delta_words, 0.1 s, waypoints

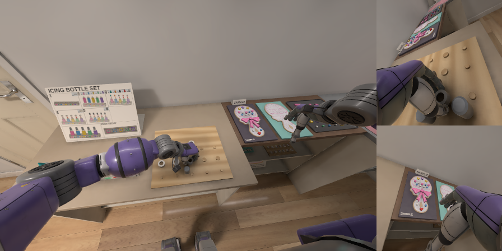R 394 368 313, 0 100 0, 34 0 94, 96, tips 15 -12 123, 21 106 124, 4 106 125, -13 107 122. L 11 585 286, 0 100 0, -84 0 -54, 29, tips 15 -22 125, 24 -66 126, 7 -67 126, -10 -41 66. Base. Camera 1430, 0 75 66, 100 0 0

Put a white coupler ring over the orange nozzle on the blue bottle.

R up 1 tipaway 0t500500500 L down 1 near 1 close 17t502481495i499506497m499505497r500500497 B500499500
